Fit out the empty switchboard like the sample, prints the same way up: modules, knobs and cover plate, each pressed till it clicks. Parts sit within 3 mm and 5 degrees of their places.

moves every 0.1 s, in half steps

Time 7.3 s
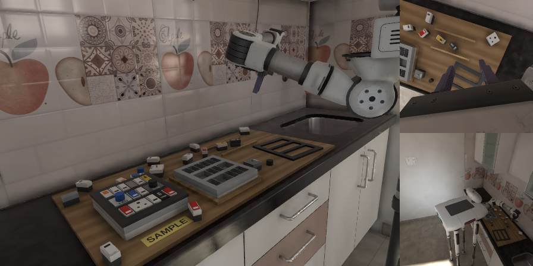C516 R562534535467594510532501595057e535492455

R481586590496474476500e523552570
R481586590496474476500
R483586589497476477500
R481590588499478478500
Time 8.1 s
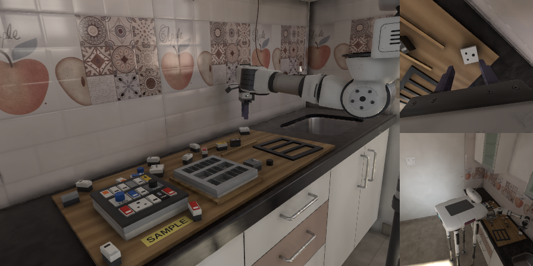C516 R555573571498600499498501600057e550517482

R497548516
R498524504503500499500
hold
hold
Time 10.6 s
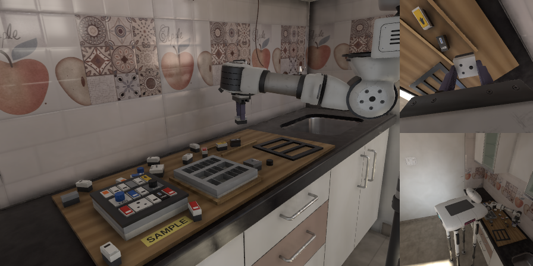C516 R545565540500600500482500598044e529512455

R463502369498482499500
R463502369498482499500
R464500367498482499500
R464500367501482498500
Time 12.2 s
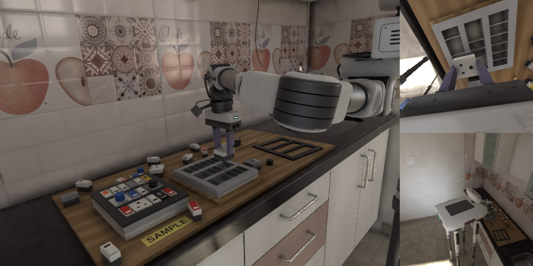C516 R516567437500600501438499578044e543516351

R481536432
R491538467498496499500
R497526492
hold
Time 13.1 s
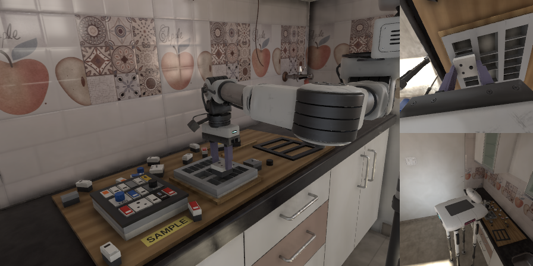C516 R513575428500600500435500576044e549520345

R499524497
R500524500
R502524501
R499528502
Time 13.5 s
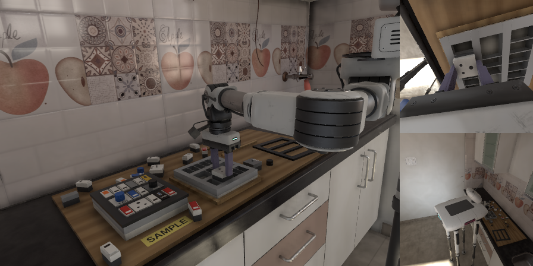C516 R513579427500600500435500576044e549522345

R500528500
R499530502
R499530502
R499530502500500500500
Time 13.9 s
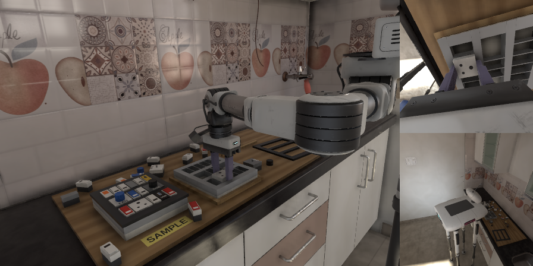C516 R513583427500600500435500576044e549524345

hold
hold
R500512500
R500502500500500500510
R499500502500500500508
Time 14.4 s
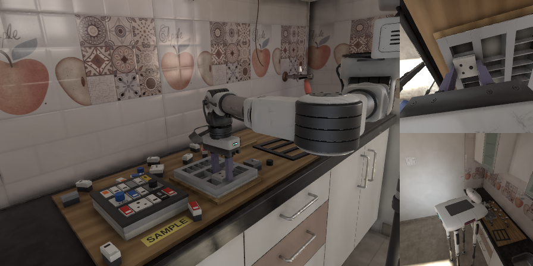C516 R513583427500600500435500576044e549524345

hold
hold
hold
hold
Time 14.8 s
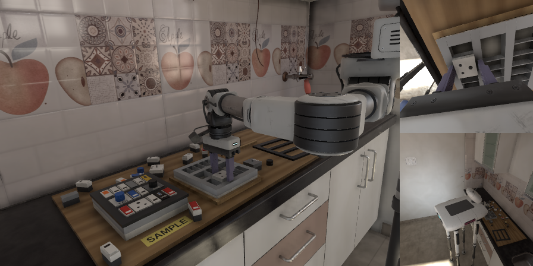C516 R513583428500600500435500576052e549524345

R501496498
R501484498
R497466497e503488497
R490442484500504500500e510478492
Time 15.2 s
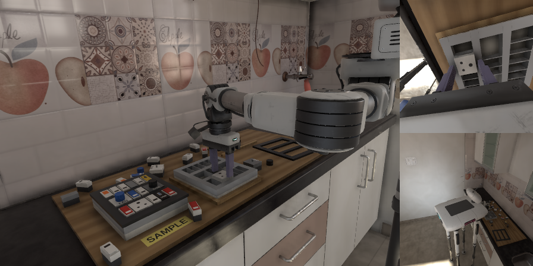C516 R513580427500600500435500576052e549522345

R478430466500510500500e520472485
R458444432500522500500e534480474
R442472405501530498500e541504468
R434492390501534498500
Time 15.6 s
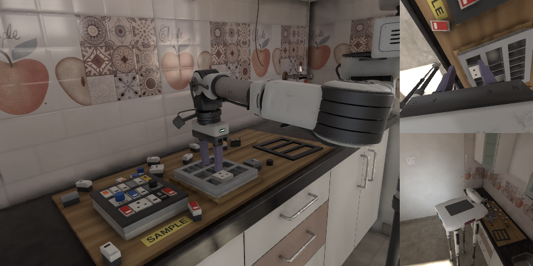C516 R504569412500600500448500586052e555519340

R435506393500534500500
R442524405499532502500
R452542423500526500500
R472548452498516499500
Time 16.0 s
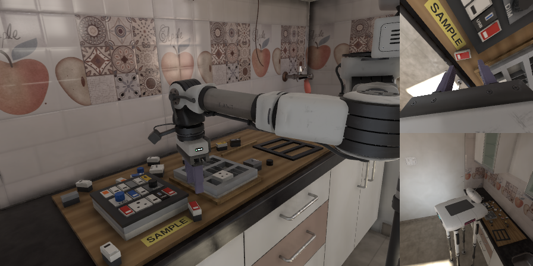C516 R493574394501600501466500594052e561523336

R489542482
R498526499
hold
hold
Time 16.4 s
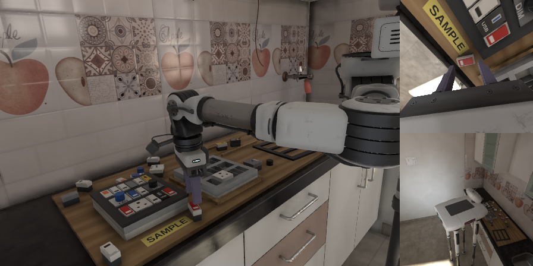C516 R492579393500600500468500595052e561525336

hold
R500516500
R499534497
R501542498
R500536500502500501478
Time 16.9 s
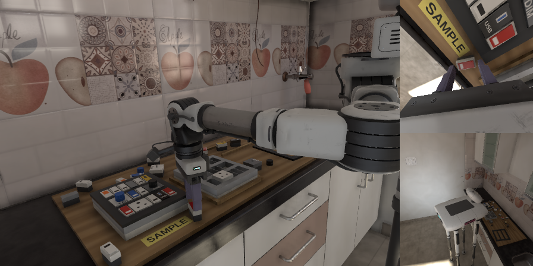C516 R492584393501600500468500595052e561528336

R500522500
hold
R500502500
hold
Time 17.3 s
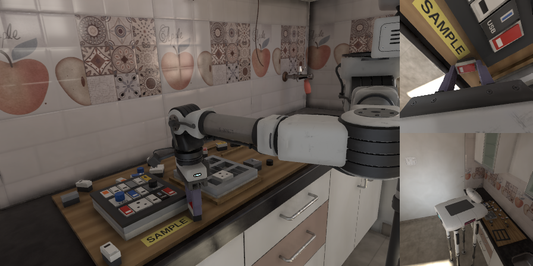C516 R492587393500600500468500595044e561530336

hold
R500498500
R500484500
R500466500
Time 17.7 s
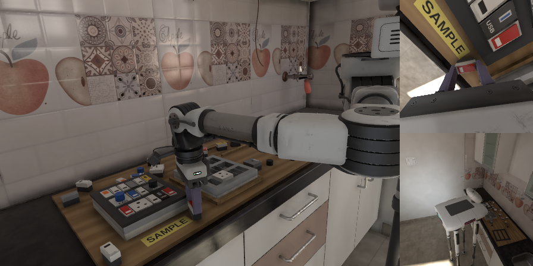C516 R492585393500600500468500595044e561529336

R500438500
R502416505500498500500e497460503
R514412531500488500500e490462507
R531426563498476499500
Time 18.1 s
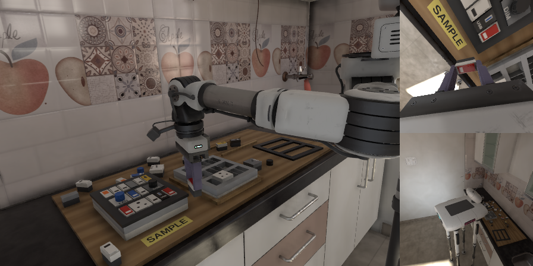C516 R494569397500600500463499593044e561522336

R544456591498466499500
R550486602500460500500
R549514599500462500500
R541532583500468500500
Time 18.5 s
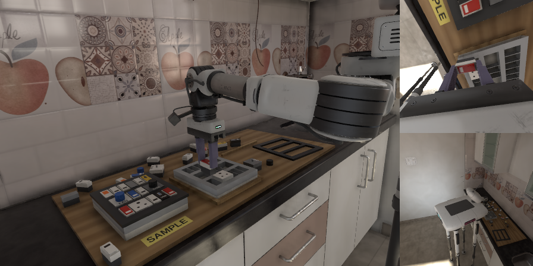C516 R504568417500600499440500580044e554517341

R527540552501478498500
R512536523
R502522505
hold
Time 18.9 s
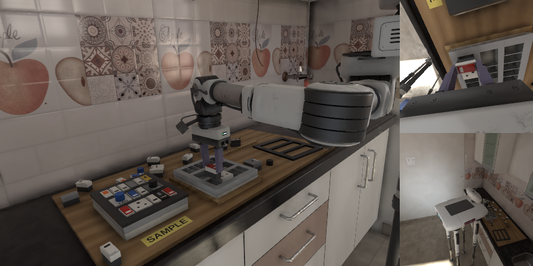C516 R506574421501600500435500576044e551519343

hold
hold
R500510500
R500520500
R500526500
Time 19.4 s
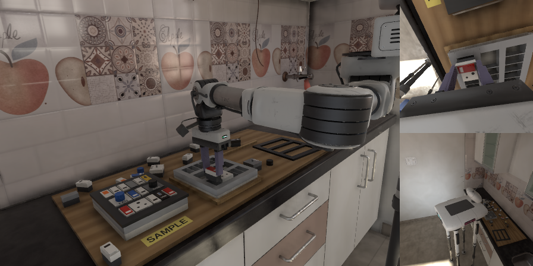C516 R506576421501600500435500576044e551521343

R500526500499500502500
R500524500
R500524500
R500524500
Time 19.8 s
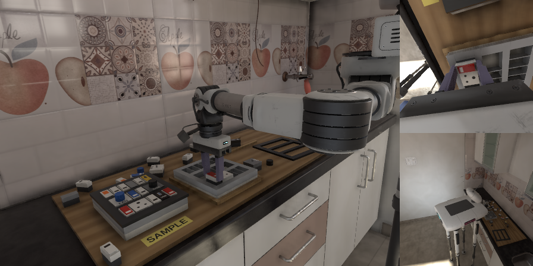C516 R506580421500600500435500576044e551522343

R500530500
R500526500
R500532500
hold
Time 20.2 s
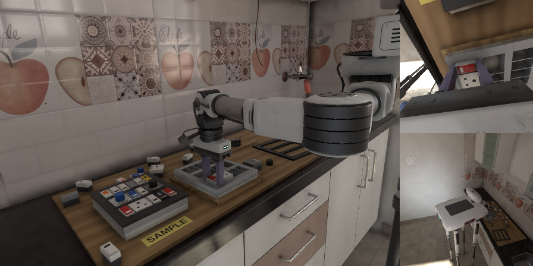C516 R506583421499600500435499576044e551524343

R499524502
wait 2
R500512500
R500502500500500500510
R500500500500500500508
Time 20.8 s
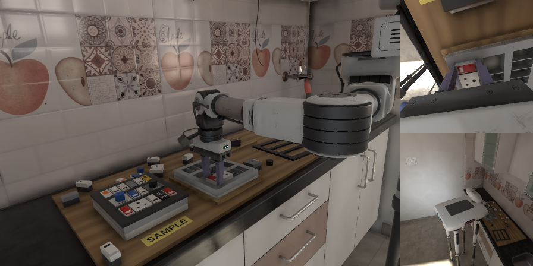C516 R506583421500600500435499576044e551524343

hold
hold
R499496502
R499482502
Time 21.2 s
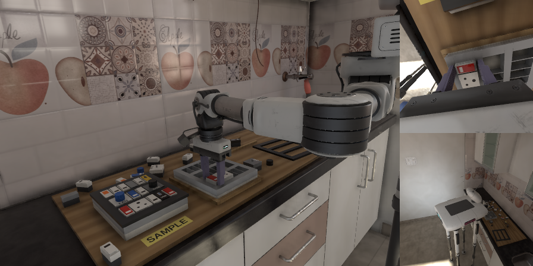C516 R506583421500600500435499576052e551524343

R497464497500500500505
R484442482e505478498
R467432463501498498500e512476492
R442448434e516484490
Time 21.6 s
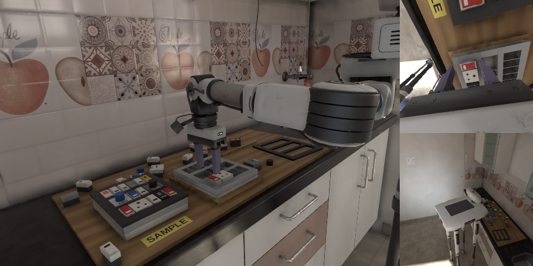C516 R503572418500600500434500575057e552519342

R424474412498496499500
R413494401
R410502399500496500500
R410502399
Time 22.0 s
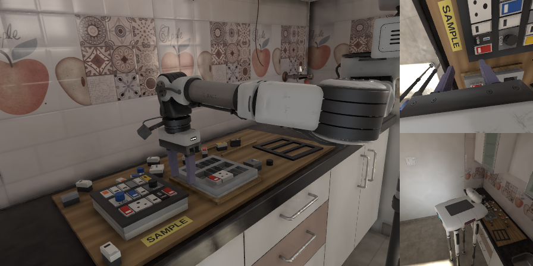C516 R484569396501600501432500574057e554518341

R410502399499496502500
R412502400
R412504400497496501500
R410504399
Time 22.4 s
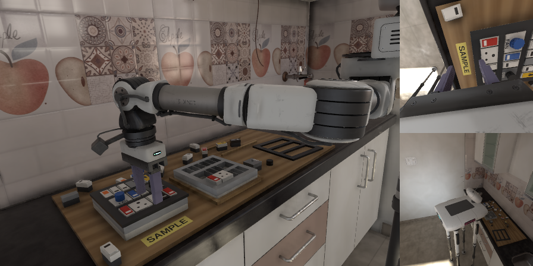C516 R466569376501600500431500572057e550518344

R410508404500498500500
R421524413499498502500
R436542429
R461550456497498501500
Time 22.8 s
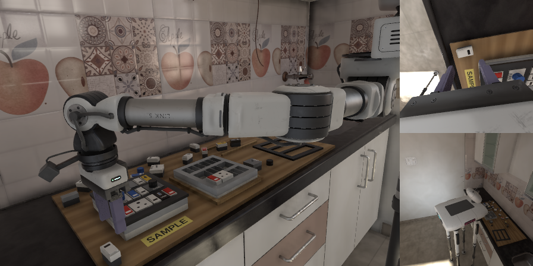C516 R451574359500600501430500571057e541520352

R482546483
R495530497
hold
hold
